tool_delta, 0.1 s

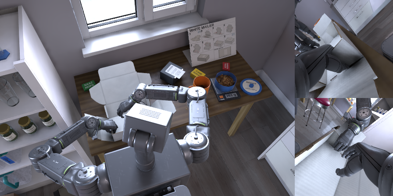R -159 1163 695, -3 100 1, -95 -3 -32, 41, tips 13 13 104, 17 64 105, 3 69 105, -10 70 102, -23 72 92. L -245 1244 626, 6 100 5, -95 8 -31, 0, tips 13 -32 105, 17 -41 105, 2 -43 104, -12 -44 104, -23 -39 91. Base. Camera 1261, -3 82 57, 100 3 0

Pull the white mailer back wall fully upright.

R480452458500490501493t500501500i500496500m500495500r500490500l500490500 L498500511500500499500t504468483i499516492m501506497r502509496 B500500500
